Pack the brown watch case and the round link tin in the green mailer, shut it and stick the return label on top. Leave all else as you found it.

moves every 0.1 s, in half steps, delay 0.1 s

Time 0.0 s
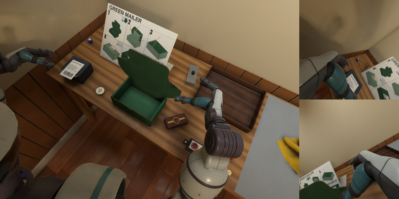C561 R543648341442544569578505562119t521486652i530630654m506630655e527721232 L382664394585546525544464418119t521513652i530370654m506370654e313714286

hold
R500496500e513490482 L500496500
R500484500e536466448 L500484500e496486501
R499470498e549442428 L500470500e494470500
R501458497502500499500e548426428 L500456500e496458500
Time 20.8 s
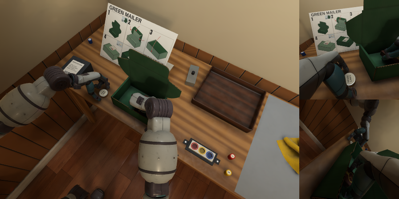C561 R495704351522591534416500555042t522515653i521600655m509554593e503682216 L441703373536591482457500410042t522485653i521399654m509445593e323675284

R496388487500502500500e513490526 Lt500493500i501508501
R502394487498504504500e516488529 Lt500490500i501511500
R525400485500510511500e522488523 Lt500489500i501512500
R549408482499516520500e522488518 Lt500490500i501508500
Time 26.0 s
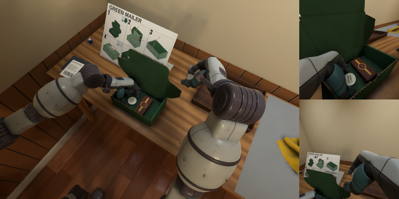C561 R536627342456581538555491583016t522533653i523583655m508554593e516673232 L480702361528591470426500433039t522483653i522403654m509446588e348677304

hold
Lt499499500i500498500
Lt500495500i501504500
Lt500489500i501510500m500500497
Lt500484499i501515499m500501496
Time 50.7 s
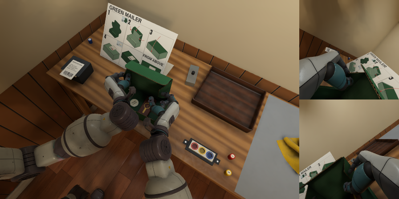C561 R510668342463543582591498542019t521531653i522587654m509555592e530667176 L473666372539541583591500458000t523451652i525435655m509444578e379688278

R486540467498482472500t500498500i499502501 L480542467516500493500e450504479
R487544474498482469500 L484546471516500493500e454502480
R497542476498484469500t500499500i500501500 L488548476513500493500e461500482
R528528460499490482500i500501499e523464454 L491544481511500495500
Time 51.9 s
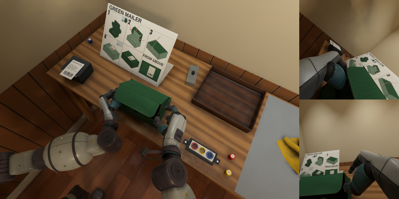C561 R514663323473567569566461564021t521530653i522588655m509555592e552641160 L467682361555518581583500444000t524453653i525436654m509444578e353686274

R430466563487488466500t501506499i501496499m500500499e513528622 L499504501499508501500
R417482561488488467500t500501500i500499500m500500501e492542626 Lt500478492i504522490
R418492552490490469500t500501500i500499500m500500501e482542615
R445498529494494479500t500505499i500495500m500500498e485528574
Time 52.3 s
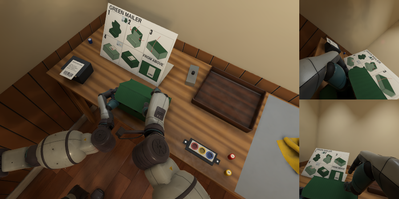C561 R500655335485577561550452572016t522533653i523585654m509554592e555646185 L467682361561518577578500438000t524453653i525436654m509444578e347685276

R480498511t500498500i500499500m499500500e495510530
hold
Rm500500502 L501502501
hold
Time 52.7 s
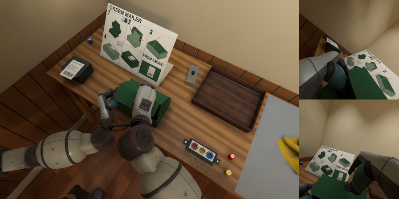C561 R493655338491580559543450575016t522533653i523584654m508554592e553650194 L467682361561518577578500438000t524453653i526436654m509444578e347685276

R500500500 Le503502480
Le510508455
Lt498478492e515510440
hold
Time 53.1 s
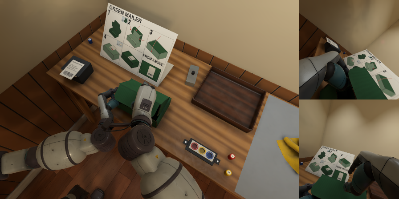C561 R493655338491580559543450575018t521531653i523585654m509554593e553649194 L467682361562518577578500437000t524453653i526436654m509444578e348686272

Le503502480
hold
hold
hold
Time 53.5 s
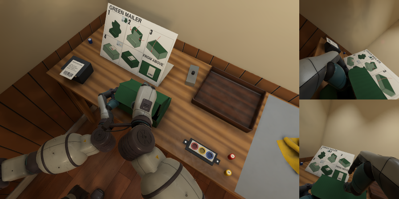C561 R493655338491580559543450575018t521531653i523585654m509554593e553649194 L467682361562518577578500437000t524453653i526436654m509444578e350687266

R500516500
R501532499
R501540499
R503534500 Lt498483494i502517493
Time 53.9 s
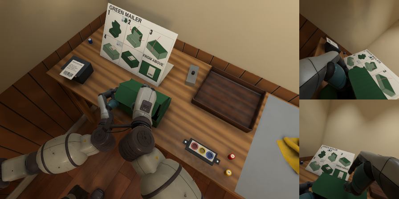C561 R493658338490580559543450575018t521531653i523585654m509554593e552650193 L467682361561518577578500437000t524453653i526436654m509444578e350687266

R501522499 Lt499494498i500506498
R500508500 Lt500501500i501500500
Li501500500
Li500499500
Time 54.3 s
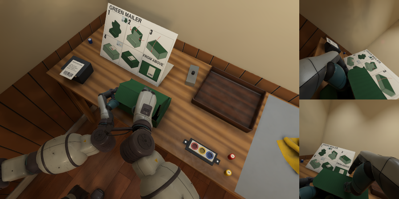C561 R493663338491580559543450575018t522531653i523585654m509554593e550652190 L467682361561518577578500437000t524455654i525435655m509444578e350687266

Lt500501500
Lt500503500i500497500
Lt499507499i499491499m500501504
Lt498509499i498486499m500501507
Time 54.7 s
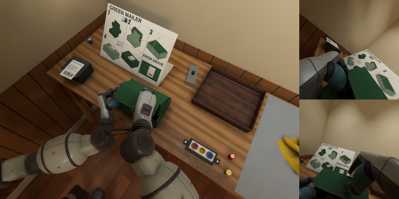C561 R493663338491580559543450575018t522531653i523585654m509554593e550652191 L467682361562519577578500437000t524457654i526432655m509444578e350687266

Lt498507500i498489500m500500507
Rt499499500 Lt498503500m500500503
Lm500502505
L496500498m500502505
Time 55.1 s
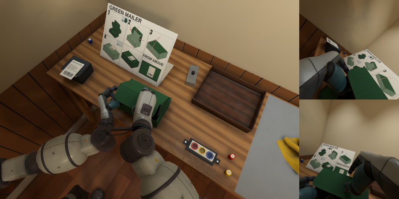C561 R493663338491580559543450575018t522531653i523585654m509554593e550652191 L467682361562519577578500437012t522465653i524420654m509445586e350687266

L479494481
R501504501 L457490463i499500500m500500503
R503514503 L435488468m500499502
R504526507e497506500 L420490487t499502500i499497500m500499502e417476493
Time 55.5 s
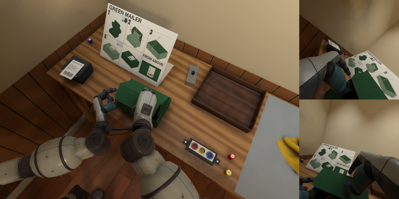C561 R494663338490580559543450575018t521531653i523585654m509554593e550652191 L461681356562519576578500437012t522465653i523420654m509447591e345686263

R505536511502502496500e490512501 L405494512501502501500t500501500e402466512
R505540514503504492500e480520499 L399502529506504503500m500499501e392454522
R503538506515504486500e464532479 L398512538514508509500e383442533
R499532496529504481500e449542454 L400522536519512515500e380430541
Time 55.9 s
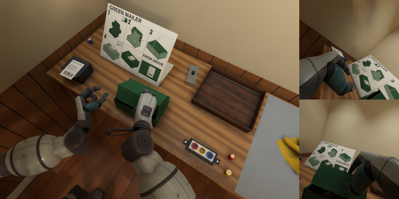C561 R495670340495579561542447573019t521530653i523585654m509554593e548654190 L442680359563518575576503435015t521467653i523417655m509446593e325679264

R495534489535502479500t500505499i500497499m500500498 L401526532523514522500e387424543
R493532487537502479500t500507499i500495499m500499496 L407524529523512525500e407432521
R493538487530500483500t500506499 L416524530522510529500e431444499
R493540487523500487500t500504499i501494499m500500496 L427520524519506529500e448458488
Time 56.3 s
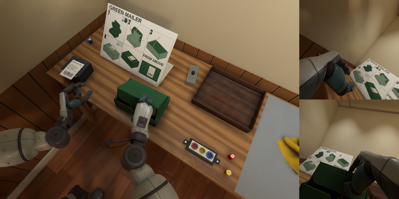C561 R494676338505563577534426558017t522533653i522586654m509554590e537662180 L422685365567517572567526431015t521467653i523417655m509446593e302664271

R496524493514500492500m500500497 L456508514512502519500e472476491
Rm500500497
Rm500500497 L500500503
Rm500500497
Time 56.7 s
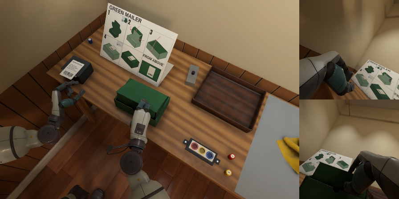C561 R493680337508557582530420552016t522533653i523584654m509554586e530667175 L414687368567520572562538431016t521467653i523417655m509446593e294658270

Rm500501497
hold
L499500499
hold
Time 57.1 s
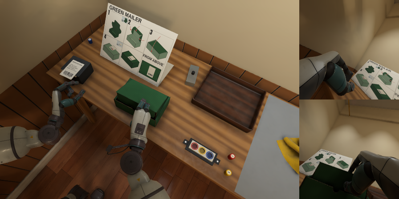C561 R493680337508556582530420552016t522533652i523584654m509555583e530667175 L414687368567520572562538432016t521467653i523417655m509446593e295658270

hold
Rm500500499 L500500500e502504493
hold
hold
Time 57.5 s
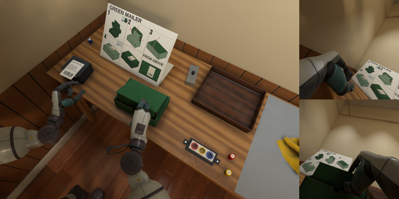C561 R493680337508557582530420552016t522533652i523584654m509555583e530667175 L414687368567520572562538432016t521467653i523417655m509446593e295658269

Le503504486
Le513514458
Le520522440
Rm500500499 Le525524433
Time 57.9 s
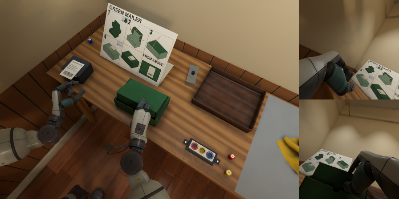C561 R493680337508557582530420552016t522533652i523583654m509555582e530667175 L414687368567520572563538432016t521467653i523417655m509446593e296660265

Le529524432
Le532524432
Le535522432
Le539522433
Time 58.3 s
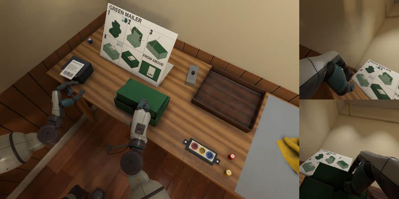C561 R493680337508557582530420552016t522533652i523583654m509555581e530667175 L414687368567520572562538432016t521467653i523417655m509446593e304666248

Rt499503500i500497500 Le539520439
hold
hold
Rt499501500i500498500m500500501 L499500501
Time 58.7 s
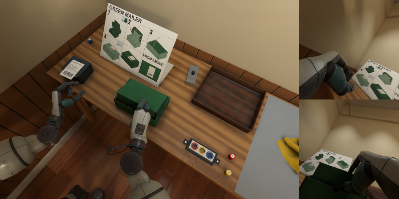C561 R493680337508557582530420552015t522533653i523584655m509555581e530667175 L414687368567520572562538432016t521467653i523417655m509446593e309668240

Rt499500500i500499500m500500503
Rm500500504
Rt499499500i500500499
R497506503497500503500t500499500i500499500m500500501 L499500501503498509500
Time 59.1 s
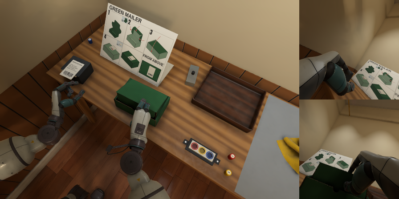C561 R493680337508556582530420552016t521533653i523584655m509555585e530667175 L413687368567520572563538432016t521467653i523417655m509446593e309668240

R493510507487500507500t500501500i500499500m500500498 L493498504508496523500
R491510505480498511500t501500500i500500501 L487498507510496534500
R493508501475498515500t500499500m500500498 L484498507510496537500
R495510494471500516500i500500499 L484498507512496536500
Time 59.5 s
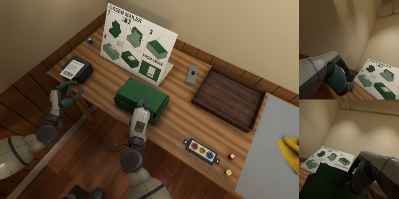C561 R492682337504565576534427560018t522532653i522586655m509555583e531666177 L411687369561527575556552436016t521467653i523417655m509446593e308668240

R493516490470500517500t500498500i500500499 L484498507512496536500
R493524490471498516500t500496500i500502499 L483498508512494536500
R495530491476498512500 L480498508512494536500
R496534493481500509500e518486516 L474500510512496536500
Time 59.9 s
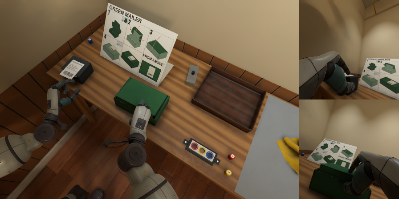C561 R490686335496578562541445572023t521529653i522591655m509555583e538662181 L407687371549535580542570443016t521467653i523417655m509446593e306666240

R496534496487500507500 L467500514510496534500
R499526499491500505500 L453500520512496536500
R499514499i500496500 L436504525512496536500
R500490500i500494500 L441502536512496530500
